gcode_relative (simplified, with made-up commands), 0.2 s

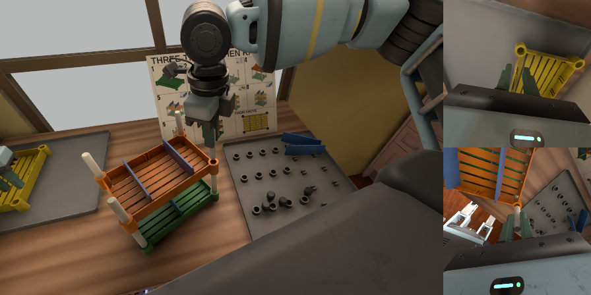R 409 -145 246, 0 -1 -100, 73 -69 0, 14. L 630 362 76, 1 0 -100, 15 99 0, 24. Base. Camera 106 -33 546, 64 -29 -71, -41 -91 0

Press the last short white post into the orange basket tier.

T1 G91 G1 X0.0 Y0.2 Z-6.0 A0.0 B0.0 C0.0 S0.0
